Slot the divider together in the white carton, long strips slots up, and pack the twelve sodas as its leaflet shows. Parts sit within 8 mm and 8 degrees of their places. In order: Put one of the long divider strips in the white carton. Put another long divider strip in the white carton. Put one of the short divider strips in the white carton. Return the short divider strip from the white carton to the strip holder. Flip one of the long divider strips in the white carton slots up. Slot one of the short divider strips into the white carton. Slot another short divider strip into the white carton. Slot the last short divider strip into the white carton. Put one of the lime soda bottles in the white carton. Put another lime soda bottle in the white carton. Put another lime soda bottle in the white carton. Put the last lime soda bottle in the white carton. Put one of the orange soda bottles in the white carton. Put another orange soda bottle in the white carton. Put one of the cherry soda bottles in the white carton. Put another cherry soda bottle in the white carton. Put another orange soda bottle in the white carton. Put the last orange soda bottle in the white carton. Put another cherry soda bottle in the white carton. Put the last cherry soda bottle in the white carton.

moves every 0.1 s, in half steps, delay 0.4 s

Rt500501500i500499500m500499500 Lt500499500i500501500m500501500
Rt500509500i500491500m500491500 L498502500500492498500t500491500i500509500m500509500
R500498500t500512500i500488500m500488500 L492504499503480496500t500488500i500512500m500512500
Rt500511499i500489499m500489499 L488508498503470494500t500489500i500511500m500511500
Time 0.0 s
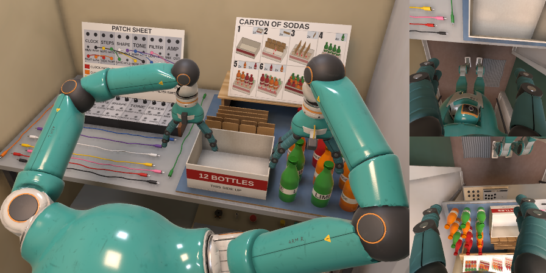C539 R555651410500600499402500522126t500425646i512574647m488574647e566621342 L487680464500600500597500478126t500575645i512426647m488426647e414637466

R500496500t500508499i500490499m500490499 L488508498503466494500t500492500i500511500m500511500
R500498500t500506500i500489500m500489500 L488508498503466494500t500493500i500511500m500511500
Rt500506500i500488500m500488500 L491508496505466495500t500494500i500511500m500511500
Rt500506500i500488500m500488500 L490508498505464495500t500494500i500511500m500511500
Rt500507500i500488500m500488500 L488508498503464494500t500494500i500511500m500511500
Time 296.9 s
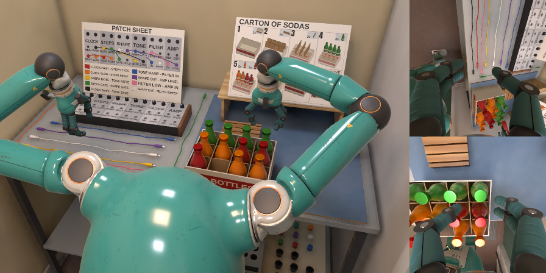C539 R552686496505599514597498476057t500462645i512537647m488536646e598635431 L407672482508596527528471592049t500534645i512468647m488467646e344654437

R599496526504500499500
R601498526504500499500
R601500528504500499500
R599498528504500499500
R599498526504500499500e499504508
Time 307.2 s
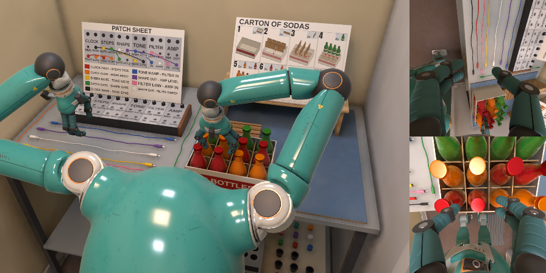C539 R509688473510597523597496476067t500457645i512542646m488541646e577623446 L407672483508596527528471592049t500534645i512468647m488467646e344654437

R551450475e537502450
R533468486e522502467
R516484493
hold
hold
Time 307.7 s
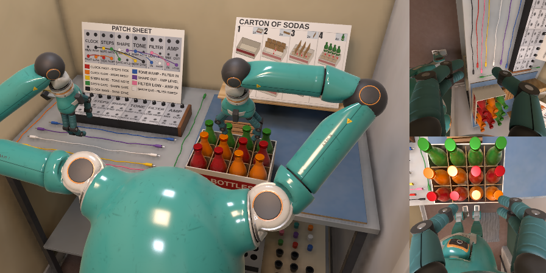C539 R526670465509597523597497476069t500456645i512543646m488543647e591621428 L407672482508596527528471592049t500534645i512468647m488467646e344654437

hold
hold
hold
hold
hold
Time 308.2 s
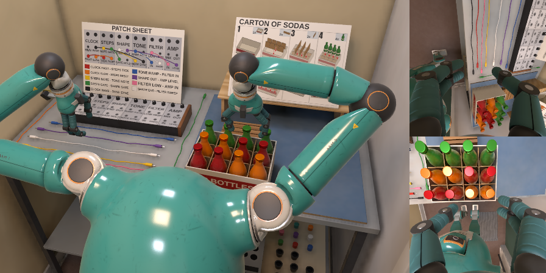C539 R527668464510597522597496475069t500456645i512543646m488543647e592621426 L407672482508596527528471592049t500534645i512468647m488467646e344654437

hold
hold
hold
hold
hold
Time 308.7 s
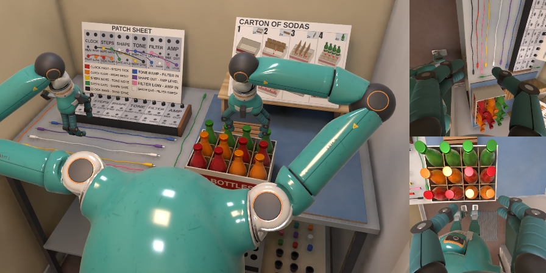C539 R527668465510597522597496475069t500456645i512543646m488543647e592621426 L407672482508596527528471592049t500534645i512468647m488467646e344654437

hold
hold
hold
hold
hold
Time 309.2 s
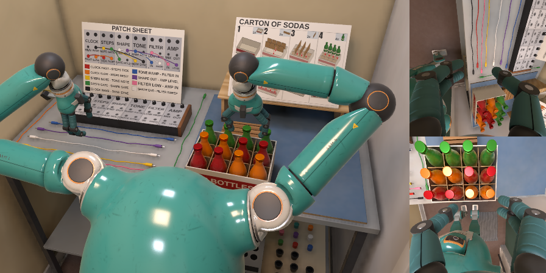C539 R527668465510597522597496475069t500456645i512543646m488543647e592621426 L407672482508596527528471592049t500534645i512468647m488467646e344654437

done
